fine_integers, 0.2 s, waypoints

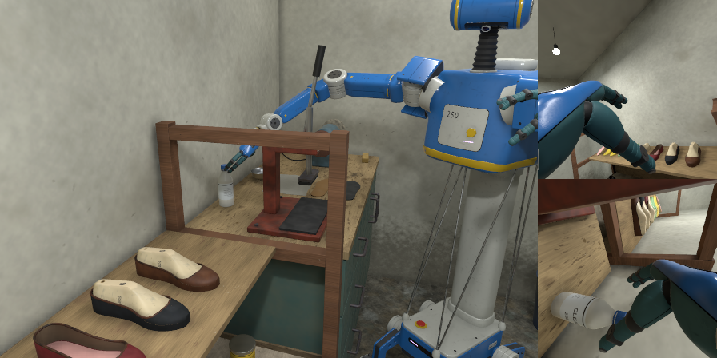R 668 -579 175, 43 -50 -75, 76 65 0, 96, tips 15 -12 123, 21 105 124, 4 106 125. L 453 325 463, 65 -58 -50, -63 -4 -77, 96, tips 15 12 123, 21 -106 124, 4 -106 125. Base. Camera 1324 791 632, -48 -82 -32, -86 51 -1
66818,-57864,17473,10365,22316,-3895,9600,1505,-1186,12313,2120,10544,12432,404,10615,12531,45259,32463,46304,-15648,20361,-14660,9600,1513,1194,12311,2122,-10564,12425,407,-10617,12530,0,0,0

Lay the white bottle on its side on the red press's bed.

67355,-58574,15711,10370,22333,-3906,8023,1509,-131,12429,2118,9284,12550,405,9361,12532,45327,32499,46263,-15656,20363,-14666,9600,1513,1192,12311,2122,-10561,12426,407,-10614,12531,-14,-6,-5
